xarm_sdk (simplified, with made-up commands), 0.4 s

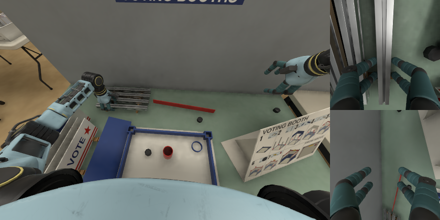R 488 -397 311, 52 -7 -85, -85 0 -52, 56, tips 19 -37 131, 19 36 131, -19 36 131, -19 -36 131. L 513 378 30, 0 0 -100, -100 0 0, 28, tips 19 21 131, 19 -23 131, -19 -22 131, -19 22 131. Base. Camera 124 5 608, 55 4 -83, 7 -100 0
right.set_servo_cartesian([487.6, -396.7, 310.6, -148.3, -3.5, -92.2])
right.set_gripper_position(430)
right.move_thumb(19.1, -36.6, 130.9)
right.move_index(18.6, 36.1, 130.8)
right.move_middle(-18.6, 36.2, 131.2)
right.move_ring(-18.6, -36.2, 130.9)
left.set_servo_cartesian([513.2, 378.2, 29.5, -179.8, 0.1, -89.9])
left.set_gripper_position(211)
left.move_thumb(18.6, 21.3, 130.8)
left.move_index(18.6, -22.6, 130.9)
left.move_middle(-18.6, -22.4, 131.0)
left.move_ring(-18.6, 22.3, 131.0)
base.move(0.0, 0.0, 0.0)

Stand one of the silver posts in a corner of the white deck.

right.set_servo_cartesian([487.3, -396.5, 310.8, -148.3, -3.5, -92.2])
right.set_gripper_position(433)
right.move_thumb(19.1, -37.1, 130.9)
right.move_index(18.6, 36.5, 130.7)
right.move_middle(-18.6, 36.6, 131.2)
right.move_ring(-18.6, -37.0, 130.9)
left.set_servo_cartesian([513.0, 378.1, 29.7, -179.9, 0.1, -89.9])
left.set_gripper_position(44)
left.move_thumb(18.6, 7.2, 126.7)
left.move_index(18.6, -4.0, 124.2)
left.move_middle(-18.6, -3.0, 124.5)
left.move_ring(-18.6, 3.0, 124.3)
base.move(0.1, -0.1, 0.0)
